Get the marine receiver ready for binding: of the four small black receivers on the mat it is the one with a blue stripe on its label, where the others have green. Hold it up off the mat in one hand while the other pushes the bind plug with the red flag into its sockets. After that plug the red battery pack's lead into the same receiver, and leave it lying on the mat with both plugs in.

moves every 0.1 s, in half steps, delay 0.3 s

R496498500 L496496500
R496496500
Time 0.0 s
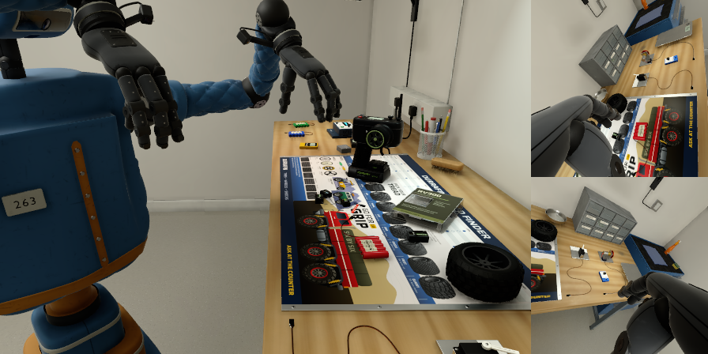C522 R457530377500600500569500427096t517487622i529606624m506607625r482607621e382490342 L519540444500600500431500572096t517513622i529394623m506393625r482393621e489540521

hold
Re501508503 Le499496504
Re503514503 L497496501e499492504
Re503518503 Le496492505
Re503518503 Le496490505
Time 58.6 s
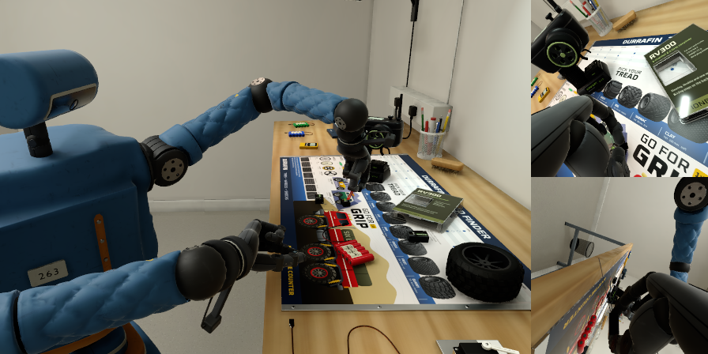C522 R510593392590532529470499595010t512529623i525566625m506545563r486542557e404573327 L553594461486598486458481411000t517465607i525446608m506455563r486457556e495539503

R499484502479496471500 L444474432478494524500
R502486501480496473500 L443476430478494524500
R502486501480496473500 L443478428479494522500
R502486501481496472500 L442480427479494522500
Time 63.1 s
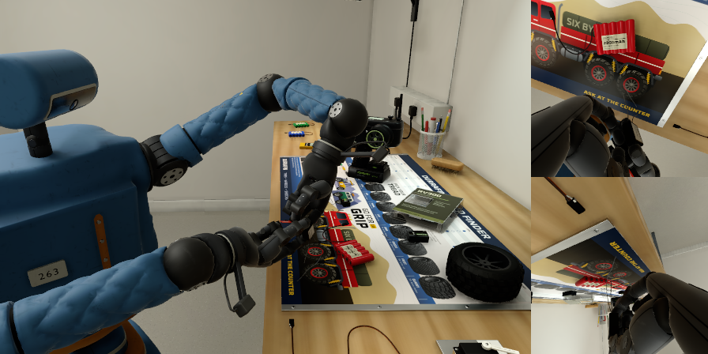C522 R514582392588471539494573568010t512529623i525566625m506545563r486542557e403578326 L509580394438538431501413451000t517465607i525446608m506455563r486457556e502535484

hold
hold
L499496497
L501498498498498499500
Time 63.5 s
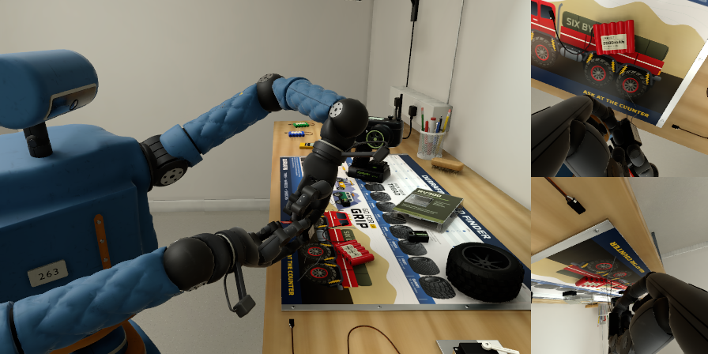C522 R514582392588471539494573568010t512529623i525566625m506545563r486542557e403578326 L510580393438538431501413451000t517465607i525446608m506455563r486457556e502535483

L501498498t501494497i499504498
hold
hold
L501496498
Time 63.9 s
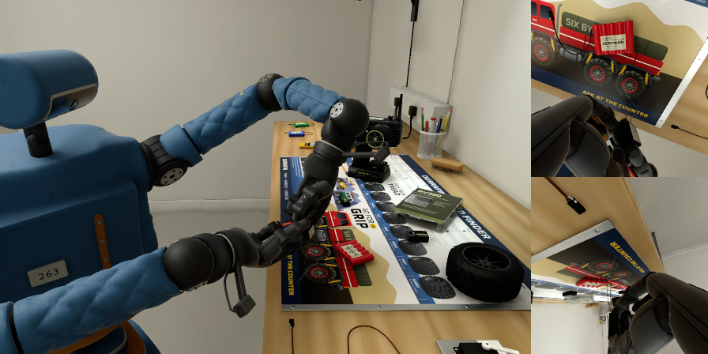C522 R514582391588471539494573568010t512529623i525566625m506545563r486542557e403578326 L510580393439538431501413451000t517464607i525446608m506455563r486457556e502535483

L502498494
L501498496
hold
hold
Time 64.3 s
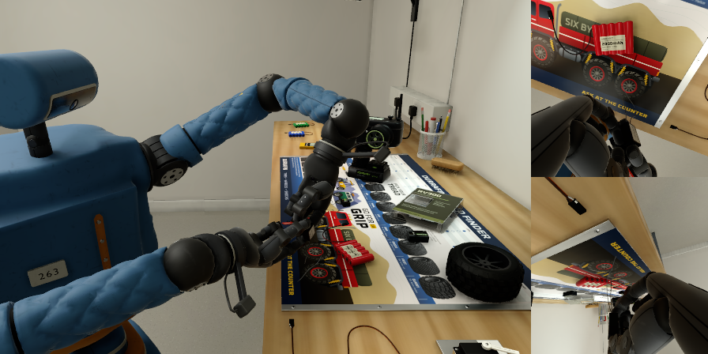C522 R514582391588471538494573568010t512529623i525566625m506545563r486542557e403578326 L510580393439538430501413451000t516464607i525446609m506455563r486457556e502535483

hold
L501498496t503493497i500506497
Lt503492496i500507496
hold
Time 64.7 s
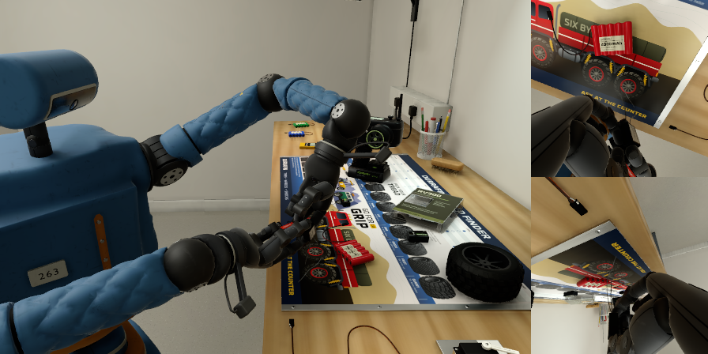C522 R514582391588471538494573568010t512529623i525566625m506545563r486542557e403578326 L511580392439538430502413451000t516464607i525446609m506455563r486457556e502535483

hold
hold
L501498496
hold
L501498496
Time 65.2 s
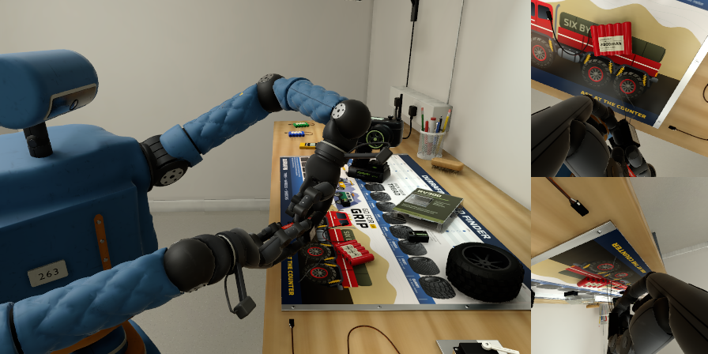C522 R514582391588471538495573568010t512529623i525566625m506545563r486542557e403578326 L511581392439538430502413451000t516464607i525446609m506455563r486457556e502535482

hold
hold
L503498497t503490495i499509495
hold
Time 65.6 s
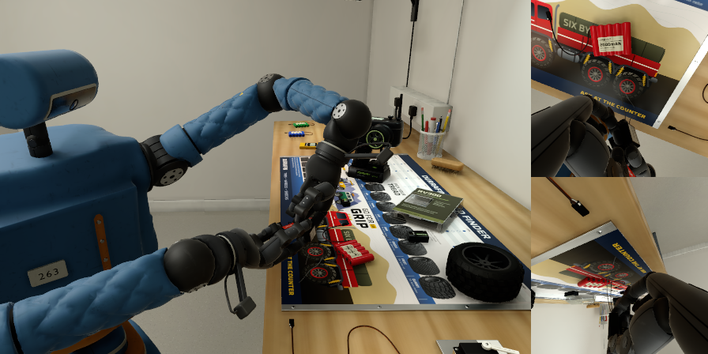C522 R514582391588471538495573568010t512529623i525565625m506545563r486542557e403578326 L511581392439538430502413451000t516464607i525446609m506455563r486457556e502534482

hold
hold
hold
L497496501
L495496502
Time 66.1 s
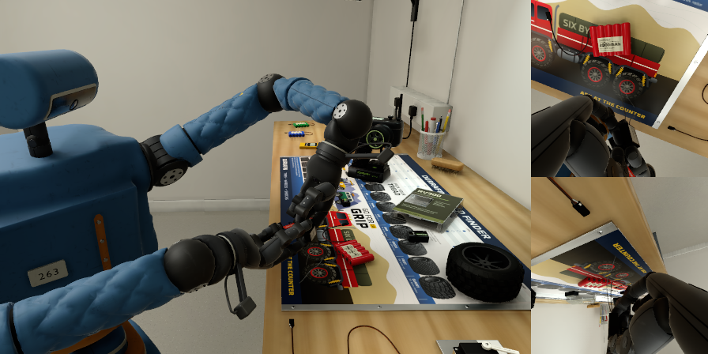C522 R514582391588471538495573568010t512529623i525565625m506545563r486542557e403578326 L511581392439538430502413451000t516464607i525446609m506455563r486457556e502534482

L495496502499502497500
hold
hold
L496498499t503491496i499508495
L496498500t503493497i500506497
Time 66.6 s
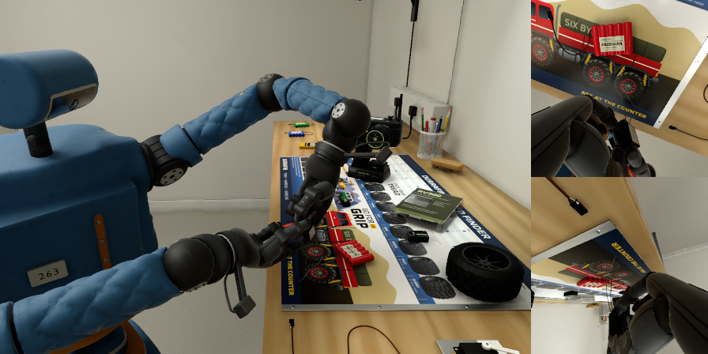C522 R514582391588471538494573568010t512529623i525565625m506545563r486542557e403578326 L511580392439538431501413451000t516464607i525446609m506455563r486457556e502534483

L496498500t503494497i500505497
L494498500t503495498
L493498502t502496498i500504498m500500501r500500501
L493498502i500503498r500500502
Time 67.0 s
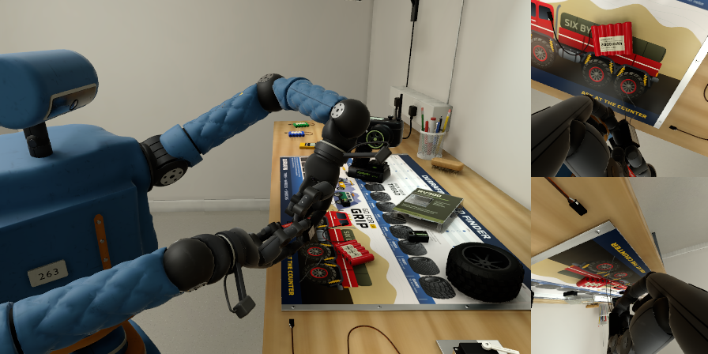C522 R514582391588471538494573568010t512529623i525565625m506545563r486542557e403578326 L510580393439538431501413451000t517464607i525446609m506455563r486457556e502534483

L490496503t501496498m500500502
L490496503i500503499m500500503r500501502
Lt501497499r500501502
Lm500501502r500501502
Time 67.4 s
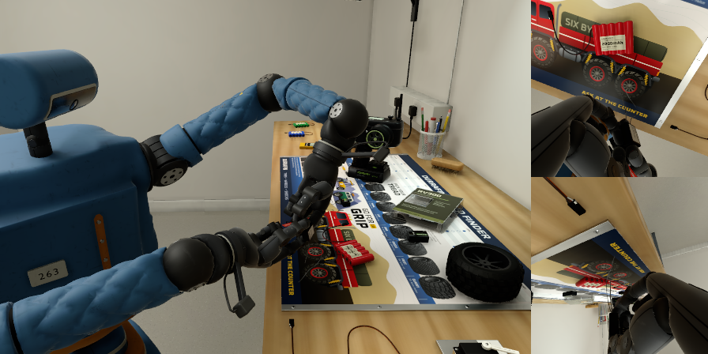C522 R514582391588471539494573568010t512529623i525565625m506545563r486542557e403578326 L510581393439538431501413451000t518464608i525446609m506455564r486457557e502535484

Li500502499m500501502
Lr500500502
hold
Lt501496498i500503498m500500501
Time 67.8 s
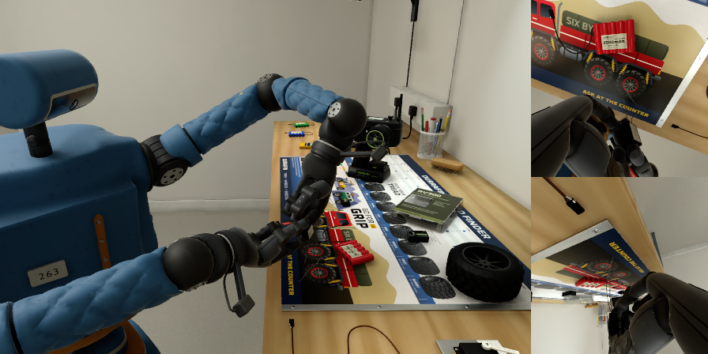C522 R513582392588471539494573568010t512529623i525565625m506545563r486542557e403578326 L509580393439538431501413451000t518465608i524447609m506456567r487459560e501535484

L496496500505502498500t501494497i499505497
L496494500508506495500t501491496i499507496m500499498r500500498
L496494500506510496500m500500497
L495496502501510498500t502491496r500500497
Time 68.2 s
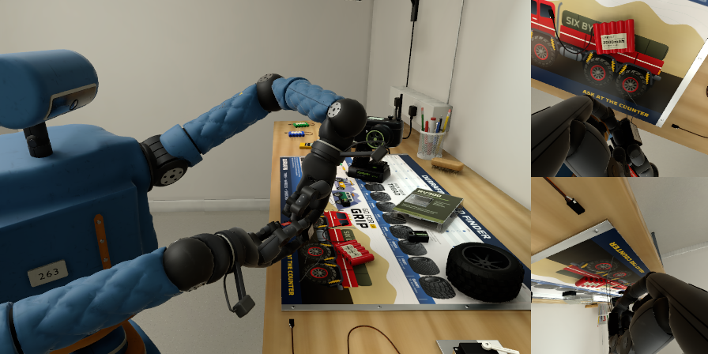C522 R513582392588471539494573568010t512529623i525565625m506545563r486542557e403578326 L509580393439538431500413451000t518465608i525447609m506456569r487458561e501535484

Lm500500497r500499497
L497498501
hold
hold
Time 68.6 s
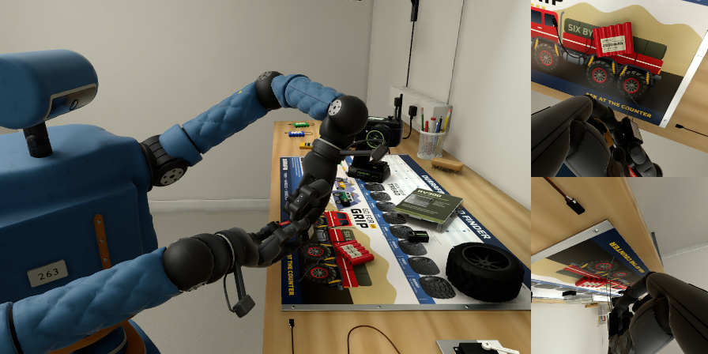C522 R513582392588471539494573568010t512529623i525565625m506545563r486542557e403578326 L509580394436542436495414448000t517464608i525446609m506456566r487458559e501533481

hold
L498498499502500501500
L499498497503500499500
L499498497
hold
L498496499
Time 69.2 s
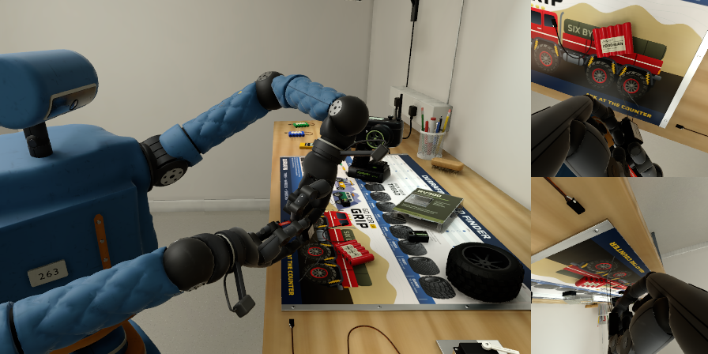C522 R514582392588471539494573568010t512529623i525565625m506545563r486542557e403578326 L509580394435542436496415448000t517464608i525446609m506456564r486458557e501533481

hold
hold
L501498496
L504498495
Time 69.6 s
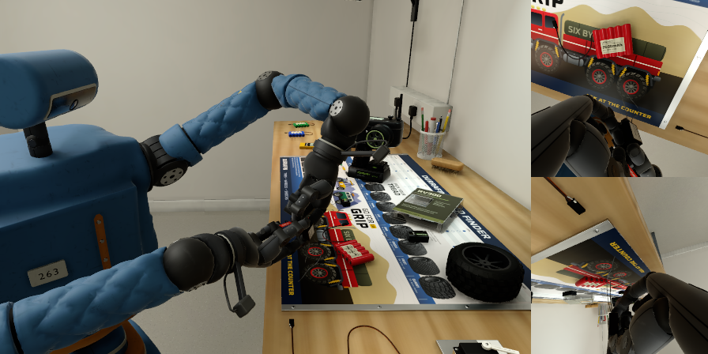C522 R514582392588471539494573568010t512529623i525565625m506545563r486542557e403578326 L510580394436543437495415448000t517464608i525446609m506456564r486458557e501533480

L502498494
hold
hold
hold
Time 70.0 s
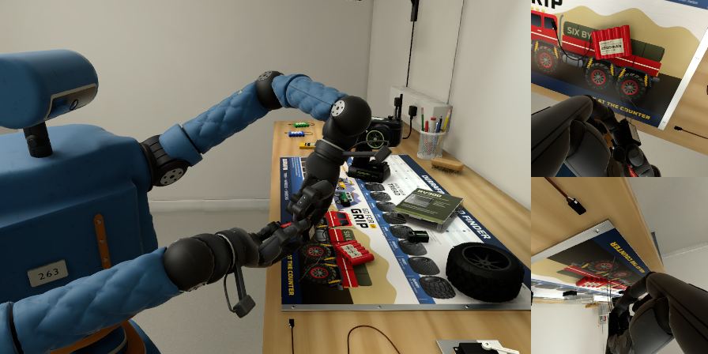C522 R514582391588471538494573568010t512529623i525565625m506545563r486542557e403578326 L510580393436543437495415447000t517464608i525446610m506456564r486458557e502532480

L496496505
L493494508
L494494517
L497492526503500499500
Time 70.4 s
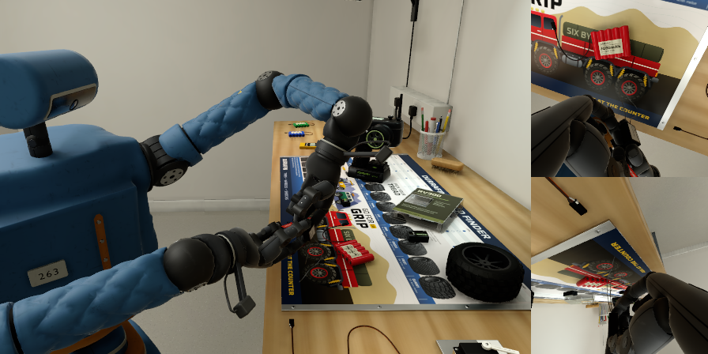C522 R514582391588471538494573568010t513529623i525565625m506545563r486542557e403578326 L510580393436543437495415447000t517464608i525446610m506456564r486458557e502532479

L503494539509500493500
L506496547516502487500
L507500543522502480500
L507502539527504480500e492484493
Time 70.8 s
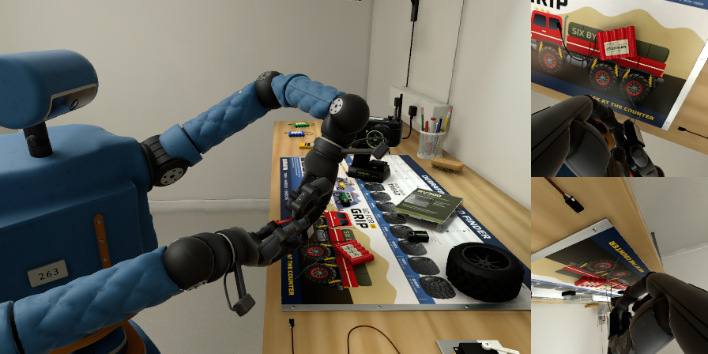C522 R514582392588471539494573568010t512529623i525566625m506545563r486542557e403578326 L510580397436545437494416446000t518464608i525446610m506456564r486458557e500533484

L506506536527504478500
L508510535525502477500
L508512535525502477500
L508514537527502478500
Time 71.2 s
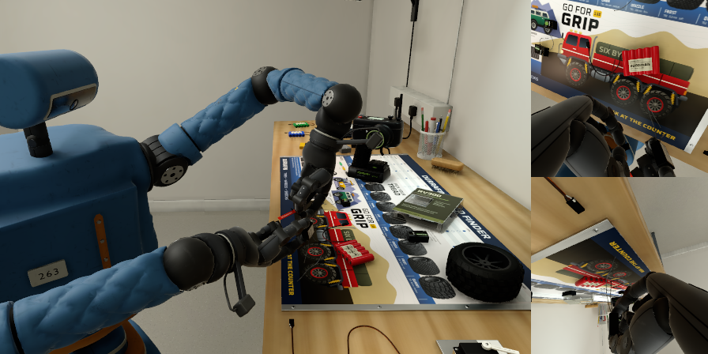C522 R513582392588471539494573568010t512529623i525566625m506545563r486542557e403578326 L512581406442560446484426435000t518464608i525446610m506456564r486458557e499530485

L506516534527502480500
L507518533527504480500
L509520533527504478500i499508495m500499499
L507522533525502477500
